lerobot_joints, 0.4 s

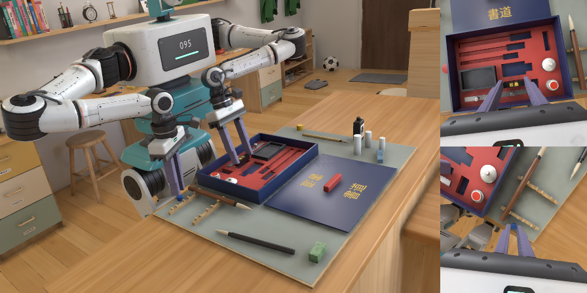R joints 78 68 -97 142 -108 82 53, 273 -237 44, 0 1 -100, 39 -92 0, 19. L joints 84 10 -103 124 62 -90 117, 321 -2 50, 30 0 -95, 0 -100 0, 59. Torso joints 355. Base. Camera 1000 -792 554, -64 66 -41, 75 65 -14
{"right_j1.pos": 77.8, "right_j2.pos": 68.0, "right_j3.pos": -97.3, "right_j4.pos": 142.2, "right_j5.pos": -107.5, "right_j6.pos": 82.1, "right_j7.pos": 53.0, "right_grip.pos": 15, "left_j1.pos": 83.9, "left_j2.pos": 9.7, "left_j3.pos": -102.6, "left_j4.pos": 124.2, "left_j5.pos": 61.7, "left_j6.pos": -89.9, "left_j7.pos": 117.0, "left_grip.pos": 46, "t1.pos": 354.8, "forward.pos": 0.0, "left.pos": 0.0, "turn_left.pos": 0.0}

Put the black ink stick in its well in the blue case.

{"right_j1.pos": 77.3, "right_j2.pos": 67.8, "right_j3.pos": -97.6, "right_j4.pos": 141.7, "right_j5.pos": -108.2, "right_j6.pos": 81.7, "right_j7.pos": 52.9, "right_grip.pos": 22, "left_j1.pos": 83.2, "left_j2.pos": 9.7, "left_j3.pos": -103.5, "left_j4.pos": 123.7, "left_j5.pos": 60.7, "left_j6.pos": -89.4, "left_j7.pos": 117.0, "left_grip.pos": 38, "t1.pos": 354.8, "forward.pos": 0.0, "left.pos": -0.1, "turn_left.pos": 0.0}
